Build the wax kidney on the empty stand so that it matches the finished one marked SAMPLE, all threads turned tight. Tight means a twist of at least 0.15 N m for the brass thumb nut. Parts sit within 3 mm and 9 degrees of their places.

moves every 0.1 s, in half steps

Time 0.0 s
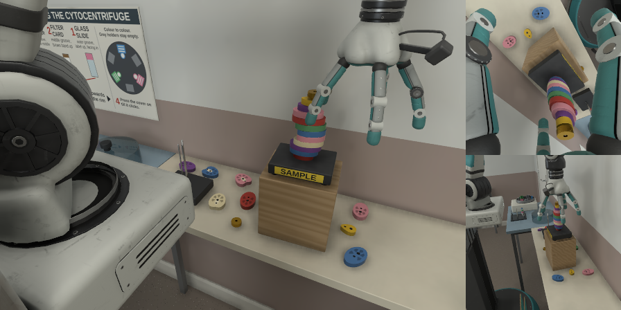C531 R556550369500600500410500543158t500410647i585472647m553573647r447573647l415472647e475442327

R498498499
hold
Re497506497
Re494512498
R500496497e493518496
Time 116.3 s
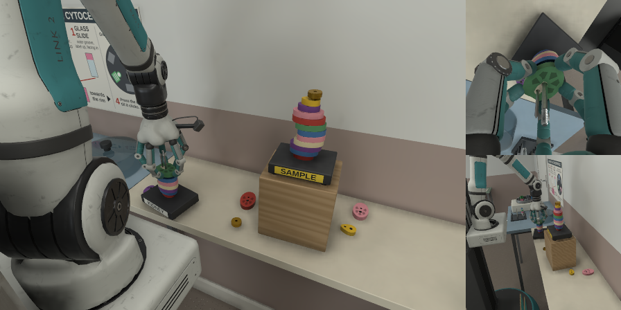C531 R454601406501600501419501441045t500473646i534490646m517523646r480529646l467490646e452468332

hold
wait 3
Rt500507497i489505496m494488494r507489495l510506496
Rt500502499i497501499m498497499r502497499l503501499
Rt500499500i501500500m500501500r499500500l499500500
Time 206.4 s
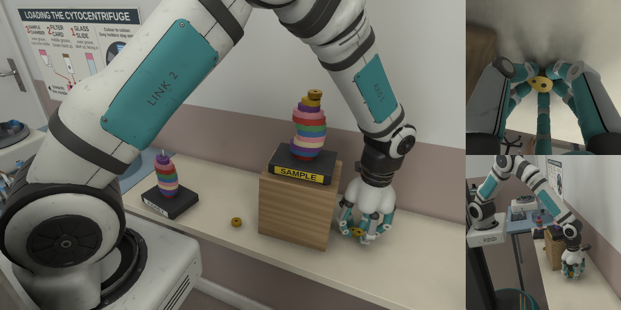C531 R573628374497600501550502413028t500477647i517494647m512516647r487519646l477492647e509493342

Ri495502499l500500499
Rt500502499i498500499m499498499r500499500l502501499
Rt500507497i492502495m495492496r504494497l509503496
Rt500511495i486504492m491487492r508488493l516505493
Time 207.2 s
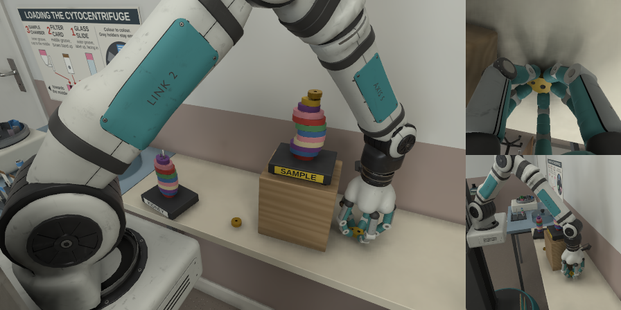C531 R573626374497600501550502413023t500480646i513496645m510514646r487518645l477493646e508493342

R498460499t500511495
R498468499
R498482499
R498492499
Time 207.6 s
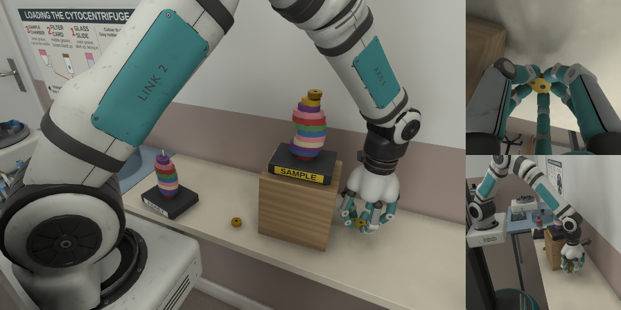C531 R573620374497600501550502413023t500480646i513496645m510514646r487518645l477493646e505490341

Rt500511494i485506491l520504490
hold
R498496499
R500480494500498500500
R499462486500496500500
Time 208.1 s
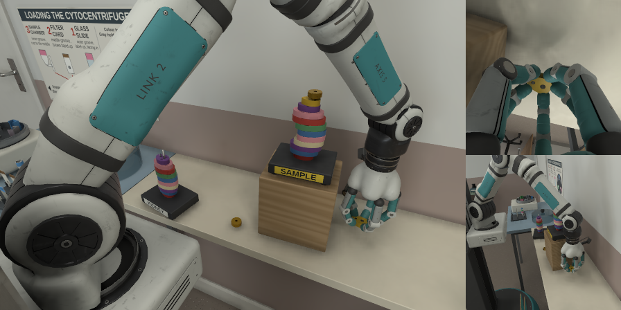C531 R573617373497600501550502414023t500480646i514496646m510514646r487518645l477493646e505489340

R497448469500492500500
R497438451500486500500
R492432431500480500500
R487432416499476502500m489488491r510486491l521503489
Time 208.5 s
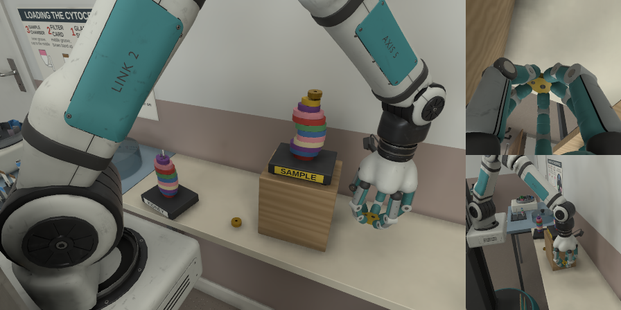C531 R572604361497600501560502420023t500480646i513496646m510514646r487518645l477493646e498482333

R476432410499470502500
R465432411500466503500
R449436424500468503500
R435442443499470502500
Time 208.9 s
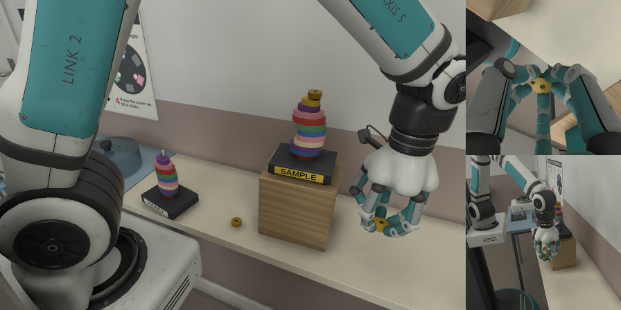C531 R563590344496600501577503437024t500480646i513496646m510514646r487518645l477493646e485474324

R416446469499472502500
R403448492499474502500
R391452515499480502500
R387460536499486502500
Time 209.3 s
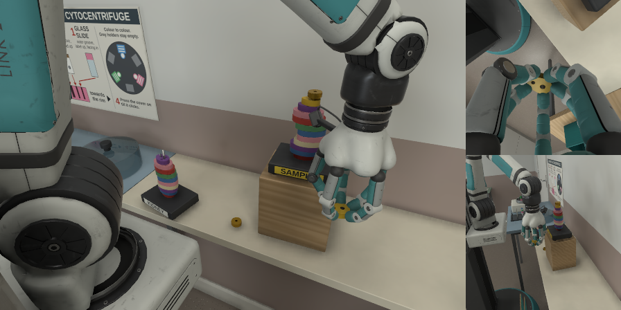C531 R542580344496600499587503451024t500480646i513496646m510514646r487518645l477493646e463468318

R387470557499492504500
R391476571
R399484580500506503500
R404490587500514503500
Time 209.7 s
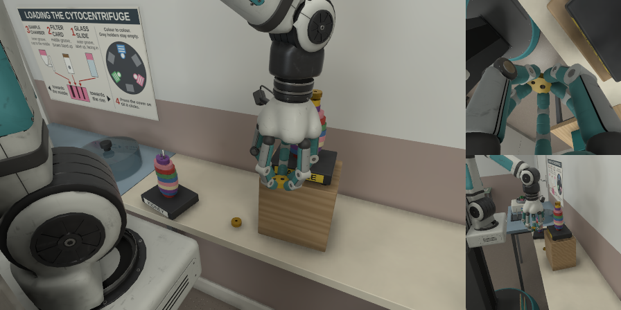C531 R519575359495600499587503450024t500480646i513496646m510514646r487518645l477493646e446467312

R407494592502518504500
R410496595502522504500
R412500593500526503500
R410500589502528501500
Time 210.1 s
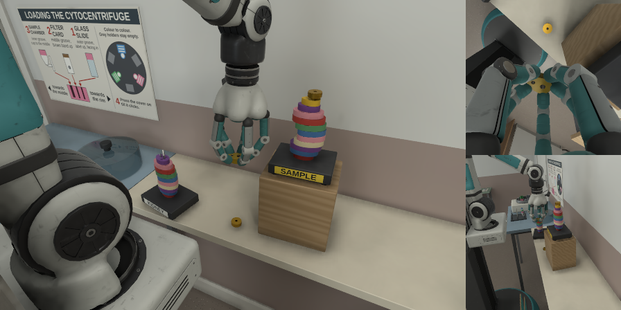C531 R500575378494600499577504437024t500480646i513496646m510514646r487518645l477493646e446467308

R405500585503530503500i486505491
R400500578502532504500
R396500572502534504500
R395500566503534503500
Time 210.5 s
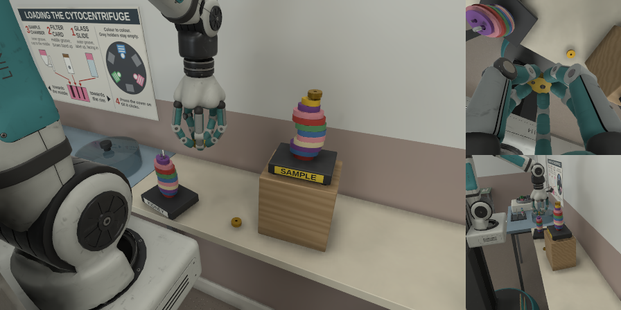C531 R478575395494600501561505421024t500480646i513496646m510514646r487518645l477493646e449467309

R396502559503532503500
R401506550502530504500
R415512539502526504500
R434518529502520501500
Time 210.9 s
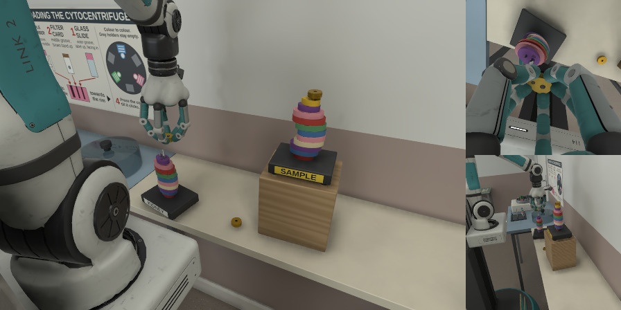C531 R459577404493600503544506410024t500480646i513496646m510514646r487518645l477493646e451467312

R459522518502512501500
R481522507502506501500
R494512500
hold
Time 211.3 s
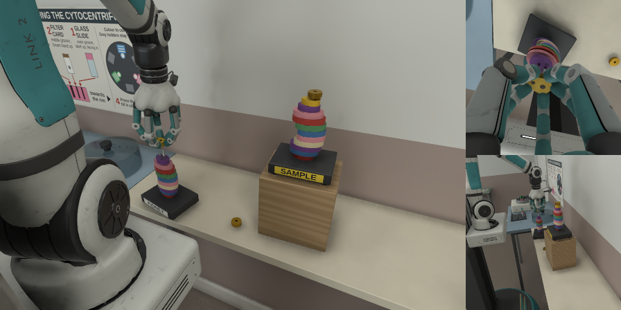C531 R455580406493600504540506409024t500480646i513496646m510514646r487518645l477493646e452467316

hold
R501500498i487505492m490488492l522503488
hold
R501508498500498500500
R503514500500496500500
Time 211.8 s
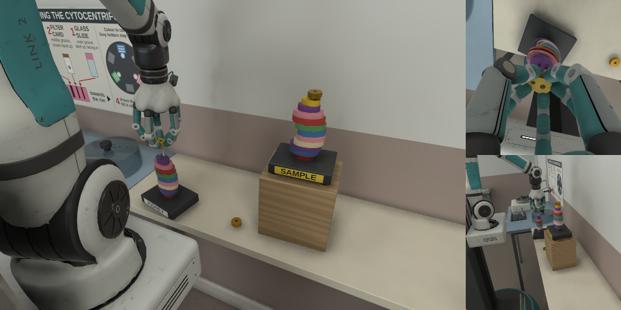C531 R455581406493600504541506409024t500480646i514496646m510514646r487518645l477493646e452467316

R503516500
R503512497502498501500
R503510497
R503510497
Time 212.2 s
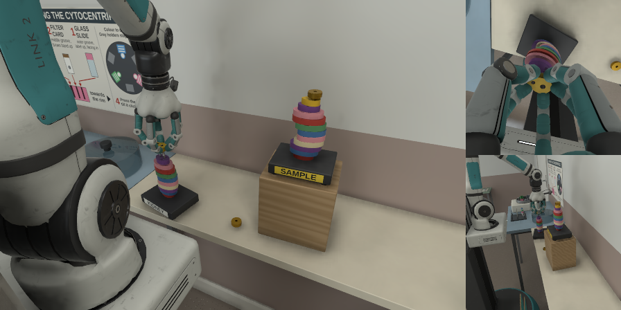C531 R455584406493600504542507410024t500480646i514496646m510514646r487518645l477493646e452467318

R501512498
R501516498
R501518498
R501516498
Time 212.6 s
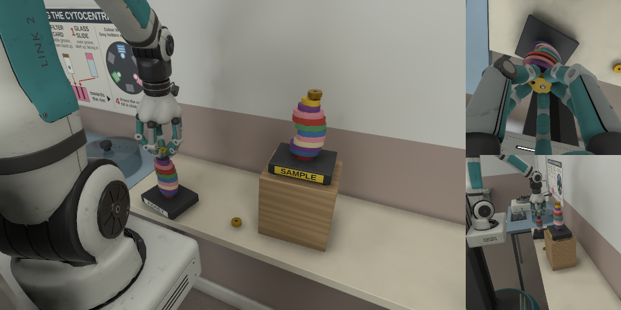C531 R455588406493600504542507410024t500480646i514496646m510514646r487518645l477493646e452467320

R501508498
hold
hold
R501500498500498500500
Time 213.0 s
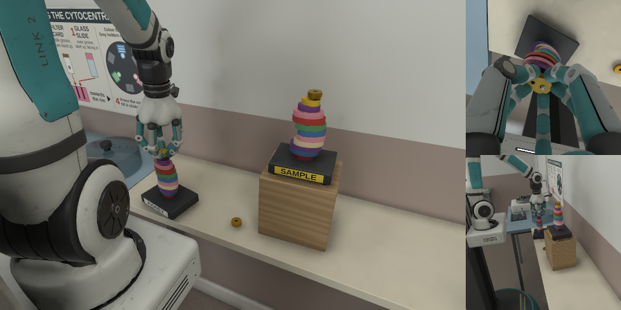C531 R455588406493600504542507410023t500480646i514496646m510514646r487517645l477493646e452467321

R504498498
R504498498
hold
hold
R503500500
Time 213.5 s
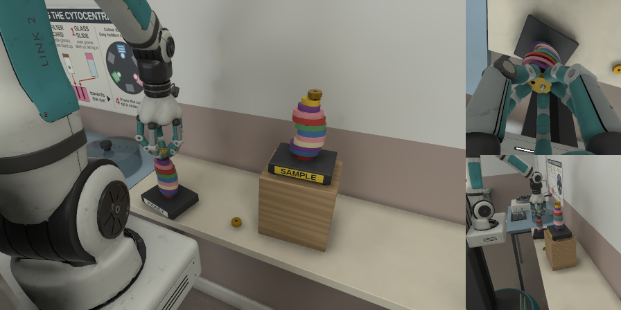C531 R455588406493600504543507410023t500480646i514496646m510514646r487517645l477493646e452467321

R500500500
hold
R500502497
R501502496
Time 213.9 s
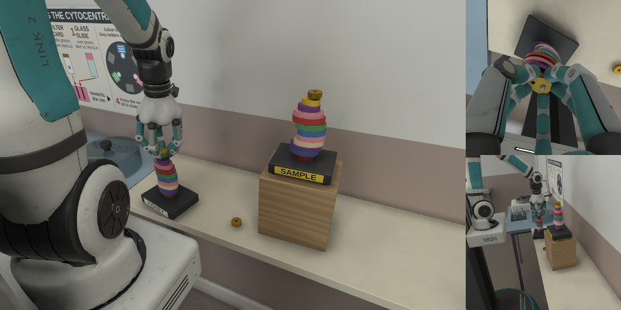C531 R455588406493600504543507410023t500480646i514496646m510514646r487517645l477493646e452467321

R503504497
R503504500
hold
Rt499512494i488505493l523503487
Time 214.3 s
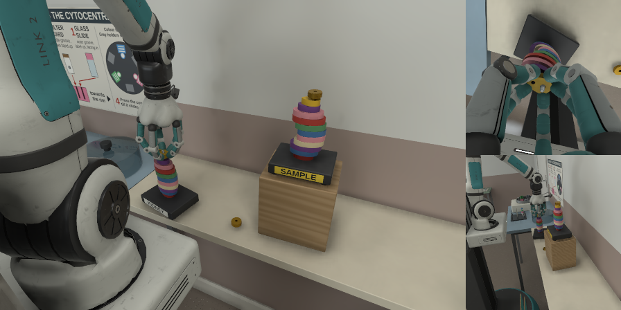C531 R455589406493600504543507410023t500480646i514496646m510514646r487518645l477493646e452467321

hold
hold
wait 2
R504500498t499508496i493503496m493493495r507491495l517502491
Rt499508496
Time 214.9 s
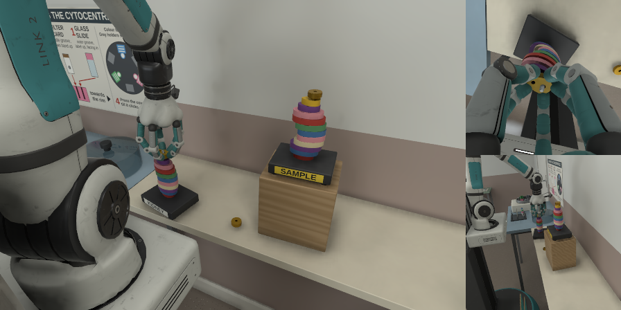C531 R455589406493600504543507410024t500480646i514496646m510514646r487518645l477493646e452467321

Rt499509496i492504496m492492495r507490495l518502491
Rt499510495i490504494m491490493r508488493l520503489
Rt499511494i488505493m490489492r509487492l521503488
Rt499512493i487505492m490488491r510486491l522504488
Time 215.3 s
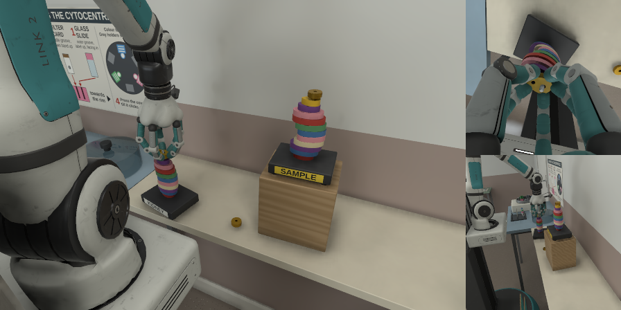C531 R455589406493600504543507410024t500480646i514496646m510514646r487518645l478493646e452467321

R504504498500502500500t499512494
R503506497501506498500t499511494
R501506498
hold
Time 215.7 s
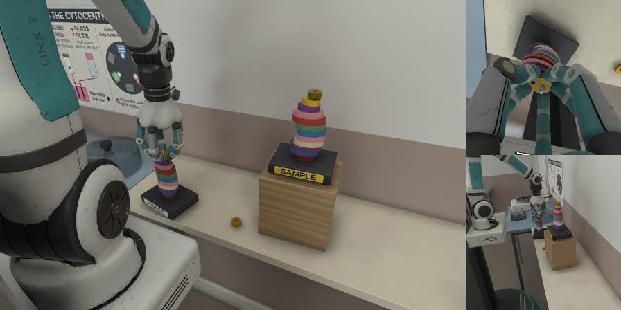C531 R455590406493600505541507409023t500480646i514496646m510514646r487518645l477493646e452467322

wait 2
Rt500506497i494503497m495494496r505493496l512502495
Rt500501500i499500500m500499500r500499500l501500500
Rt500499500i501500500m500501500r500501500l499500500
Rm500501500
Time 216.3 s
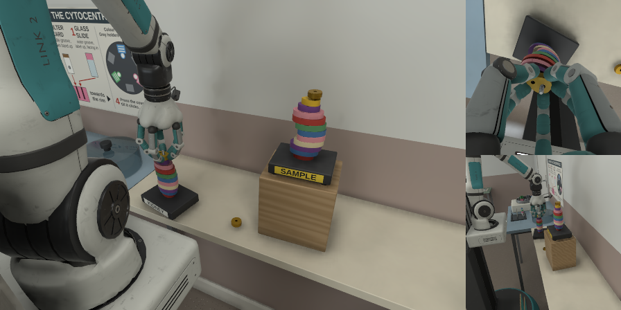C531 R455590406493600505541507409026t500479646i514495646m511515646r487518646l476493647e452467322

Rt500499499i501500499m500501499r500500499l500500499
R501496498m501501499r500501499l500499499
R503480497t500495500i505498500m503504500r497504500l496498500
R503462497t500493501i511497501m506508501r494507501l493497500
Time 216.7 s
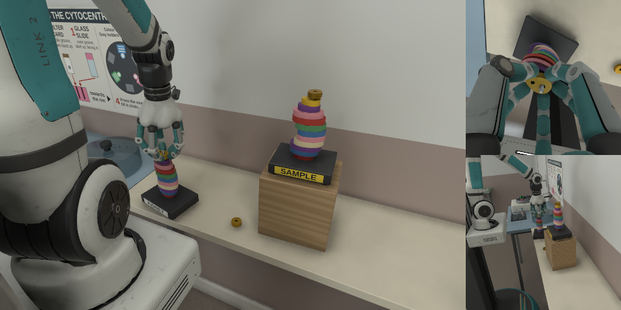C531 R455589406493600505541507409030t500476646i516495646m512517645r486520645l474492646e452467321

R504448495500494500500i512496501r496505501
R511444493498484499500l498499501
R523458488498466499500r500500501l501500500
R534478481498446499500m501501500r501499500l503501500
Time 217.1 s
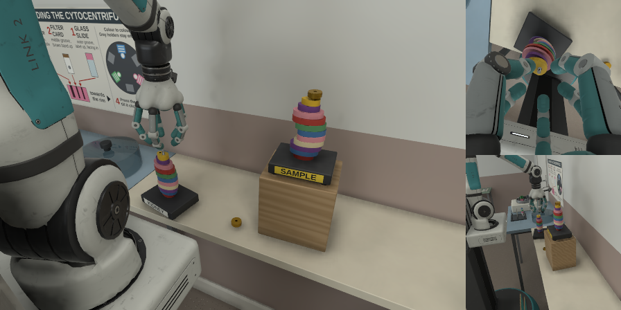C531 R458579405494600504553506415044t500470647i528491647m517523646r482525646l469490647e451467314

R543496476498428499500
R547506475498416499500
R547516475500410497500
R546520476501410498500
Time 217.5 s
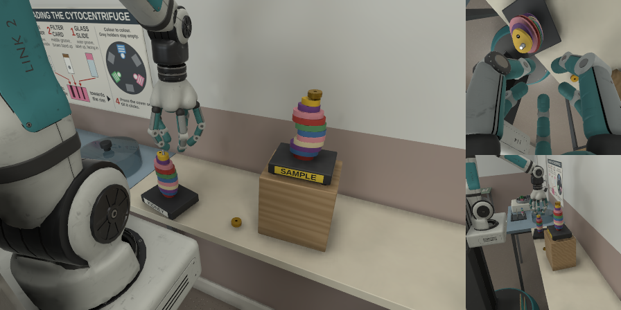C531 R467580400494600499591505459043t500470647i528491647m517524646r482524646l471491646e451467314

R545524478501410498500
R544528479501410498500
R539532481501410496500
R537534481503410497500
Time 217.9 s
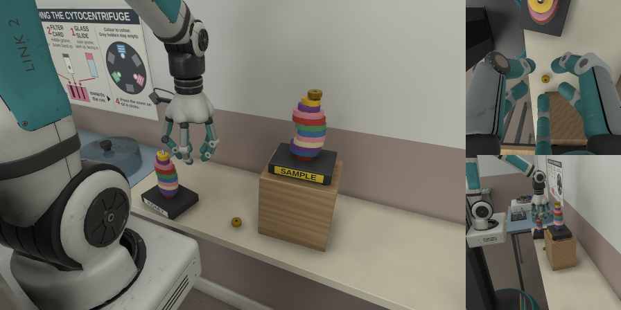C531 R476586395497600497597504525043t500470647i528491647m517524646r483524646l471491646e452467317

R537536481501410498500
R537538481501410498500
R535538480501410498500
R534538481503410500500
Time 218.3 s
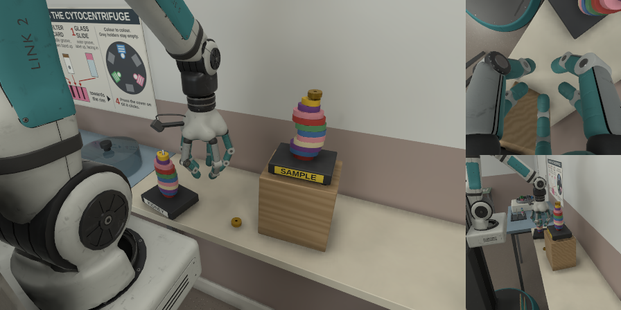C531 R484594392499600497560503580043t500470647i528491647m517524646r483524646l471491646e454467321

R534538481503410500500
R537538481503410500500
R537536481503410500500
R535536483503412500500
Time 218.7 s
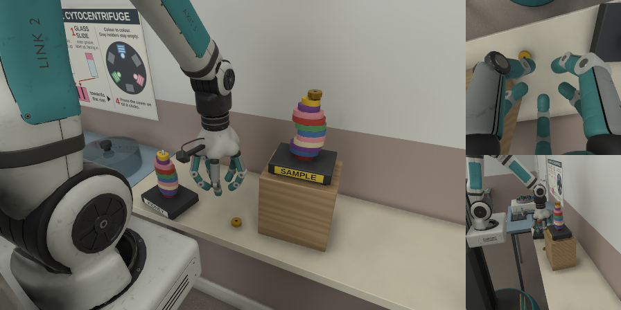C531 R491603388500600499498501600043t500470647i528491647m517524646r483524646l471491646e457468325

R533536483502418501500
R530536483500428500500
R524538486501442498500
R517538489500456500500
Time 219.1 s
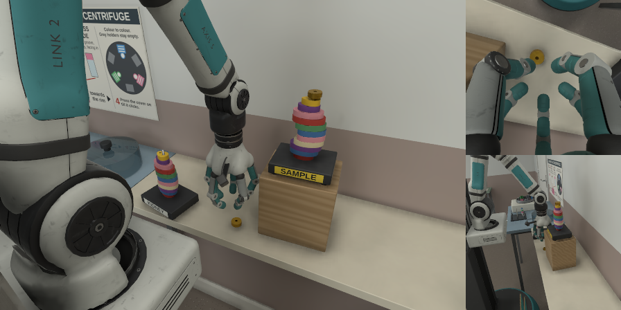C531 R498611385500600500447500585043t500470647i528491647m517524646r483524646l471491646e462469331

R509534492500474500500
R505526497500488500500
R501514498
hold
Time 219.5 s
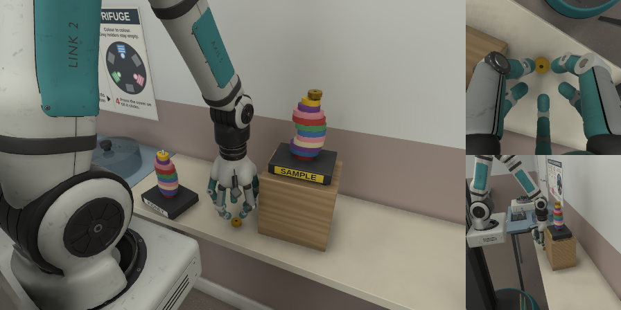C531 R499617384500600500436500577043t500470647i528491647m517524646r483524646l471491646e466471336

R500498497501500498500
hold
hold
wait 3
R498498499
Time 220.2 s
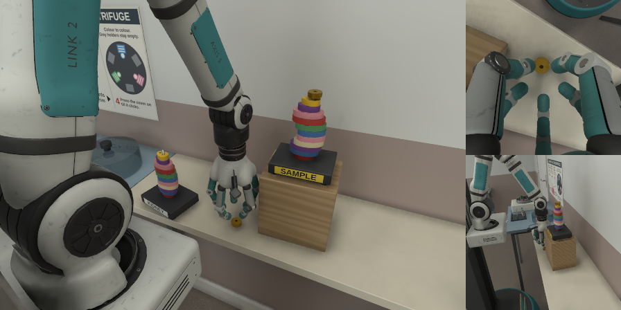C531 R499617384500600500436500577043t500470647i528491647m517524646r483524646l471491646e466471336

hold
hold
R501500498
hold
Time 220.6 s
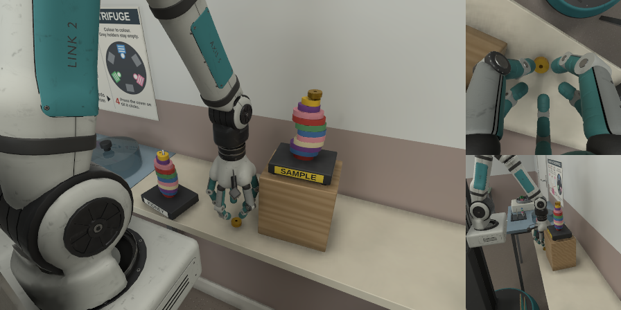C531 R499617384500600500436500577043t500470647i528491647m517524646r483524646l471491646e466471336

R501506498
R500518497
R500530497
R500540497
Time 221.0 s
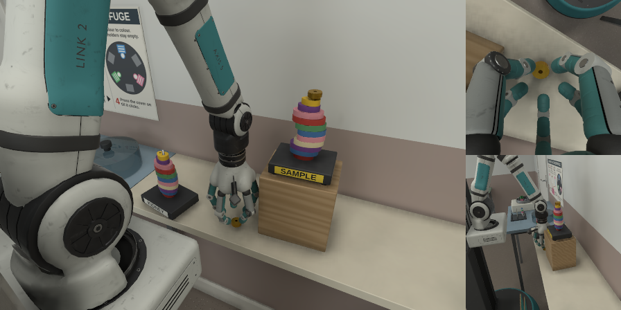C531 R499622384500600500436500577043t500470647i528491647m517524646r483524646l471491646e468472339

R498538499
R498528499
R501514498
hold
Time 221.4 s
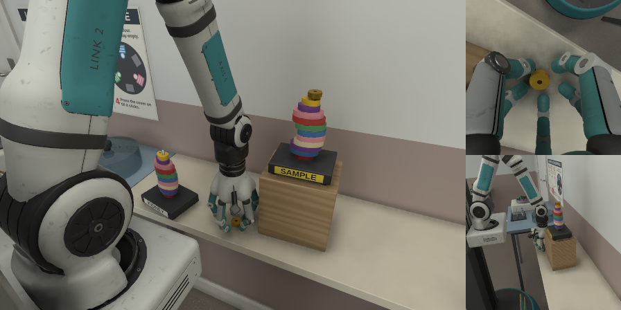C531 R499627384500600500436500577043t500470647i528491647m517524646r483524646l471491646e472474345

hold
hold
Rt500504500i497501500m498497500r502498500l503501500
R500500497t500506500i495502500m497496500r502496500l504501500
Rr502496500l504501500
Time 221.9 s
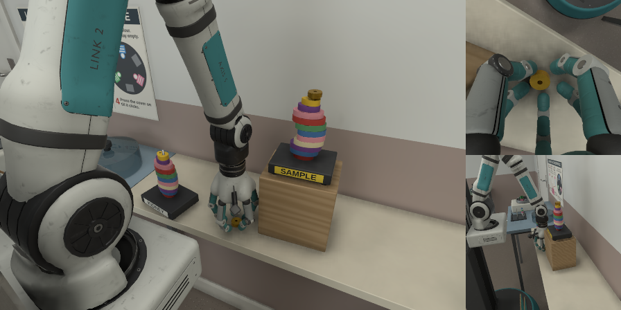C531 R499627384500600500436500577038t500474647i526491647m516522647r484523646l473492646e472474345

Rt500506500i495502500m497496500r503496500l505501500
Rt500506500i495502500m497496500r503497500l504501500
Rt500506500i495502500m497496500r503496500l505502500
Rt500506500i495502500m497496500r503496500l505502500
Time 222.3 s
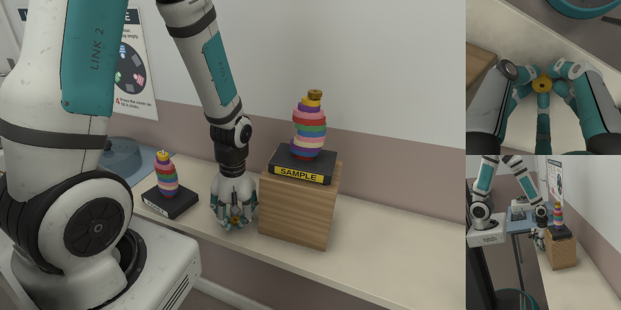C531 R499627384500600500436500577025t500481647i520494647m512517647r487518647l479493647e472474345

Rt500506500i495502500m497496500r503496500l505502500
Rt500501499i494501500m497496500r500500499l505502500
Ri494501500m500499500l500500499
Ri494502499m500500499r499500499l500500499
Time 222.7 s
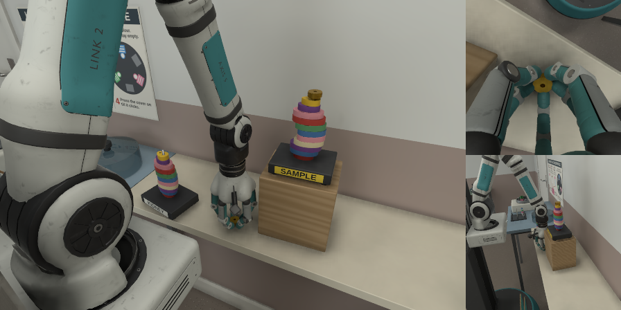C531 R499627384500600500436500577024t500482647i515495648m511515648r487518647l481494648e472474345

Rt500506498i495502497m496495497r503495498l507502497
Rt500511495i490503493m492489493r508489494l515504493
Rt500511495i489503492m491487492r510487493l517505492
R500488500m491489493
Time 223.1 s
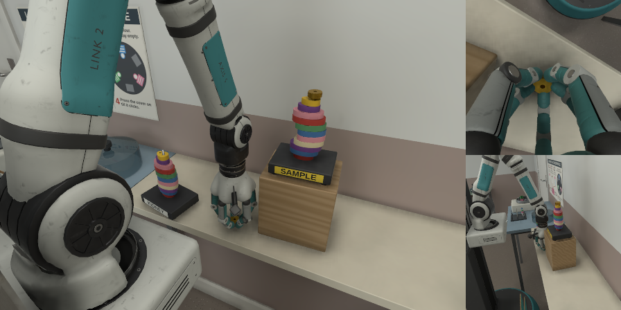C531 R499627384500600500436500577020t500484646i513496646m511513646r488518646l482494647e472474345

R500470500l515505492
R500460497m490490493r508487493
R500462497
R500474497
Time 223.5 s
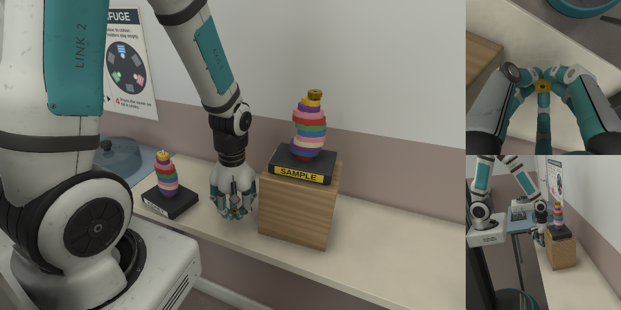C531 R499620384500600500436500577020t500484646i513496646m511513646r488518647l482494647e468472339

hold
hold
Rm489491493
hold
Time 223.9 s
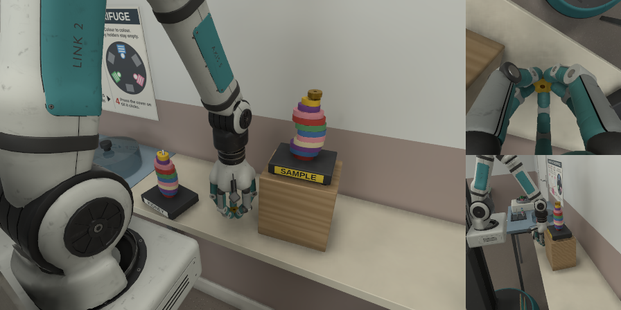C531 R498619384500600500436500577020t500484646i513496646m511514646r488517647l482494647e467471338

R500488500500498500500
R497472500500494500500
R487456503500482500500
R476444506502466501500
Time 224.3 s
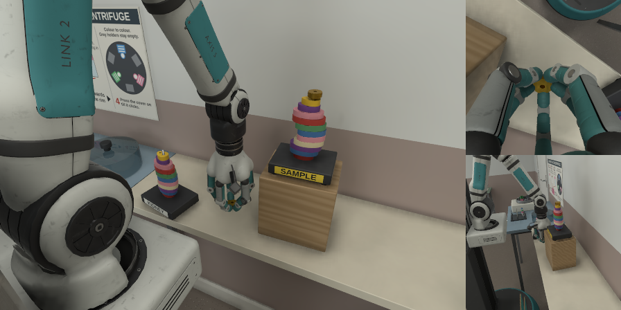C531 R497613385500600500429500571020t500485646i513496646m510514646r488517647l482494647e464470334

R464438515502448501500
R456440518500434500500
R452440523500424500500i488504494m487489492r510485491l517506490
R453440525499420502500t500511494i487504492m486488490r511484489l519507489
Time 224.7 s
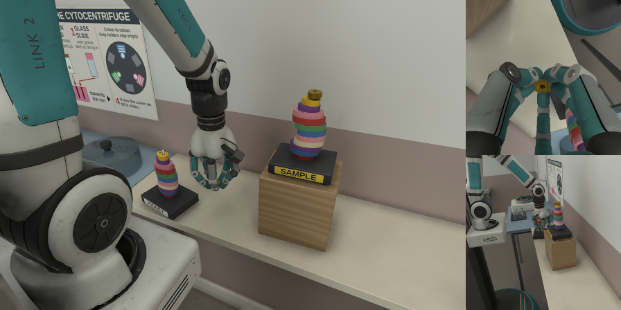C531 R487599389500600500404500527020t500484646i513496646m510514647r488517647l482494647e456467323

R453442525499420502500t499513494i485504491m485487489r512482489l520508488
R453442525500420500500
R451444524502420501500r511483489
R450446526500420503500t499512493
